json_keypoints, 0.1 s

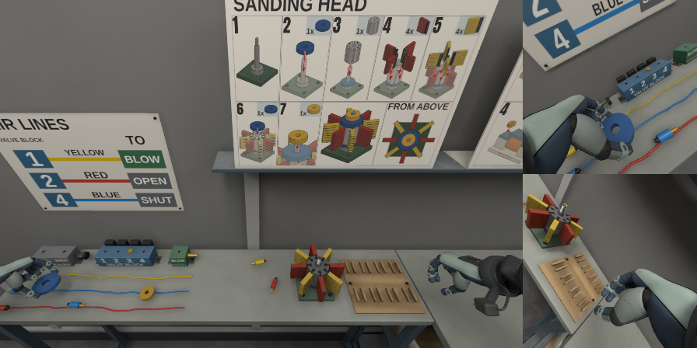R 415 -399 160, 0 0 -100, 98 17 0, 15, tips 13 25 105, 19 53 105, 6 53 105, -8 34 56. L 472 573 71, 1 -41 -91, -100 0 -1, 33, tips 13 -7 105, 12 -70 105, 5 -36 56, -8 -34 50. Base. Head 0 35. Camera 141 1 653, 82 0 -57, 0 -100 0
{"right": {"points": [415.6, -399.3, 280.3, 398.0, -401.9, 160.3, 432.8, -395.8, 160.3], "thumb": [12.7, 25.2, 104.6], "index": [19.4, 53.2, 105.2], "middle": [5.6, 53.1, 104.9], "ring": [-8.1, 33.8, 55.5]}, "left": {"points": [471.3, 621.9, 180.4, 445.7, 573.0, 70.6, 499.0, 572.7, 71.2], "thumb": [13.0, -7.1, 104.7], "index": [12.4, -69.7, 105.4], "middle": [5.1, -36.4, 56.0], "ring": [-8.1, -33.5, 50.5]}, "base": [0.0, 0.0, 0.000], "head": [-0.002, 0.609]}

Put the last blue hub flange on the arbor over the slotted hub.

{"right": {"points": [416.0, -399.3, 280.1, 398.3, -401.9, 160.1, 433.4, -395.8, 160.1], "thumb": [12.8, 25.0, 104.7], "index": [19.3, 53.5, 105.2], "middle": [5.6, 53.2, 104.9], "ring": [-8.2, 33.8, 55.6]}, "left": {"points": [474.7, 583.5, 200.5, 454.9, 534.9, 90.8, 493.7, 533.6, 91.3], "thumb": [13.8, -29.3, 101.7], "index": [14.2, -49.1, 102.3], "middle": [5.1, -36.4, 55.0], "ring": [-8.2, -33.5, 49.4]}, "base": [-0.3, 0.0, 0.000]}
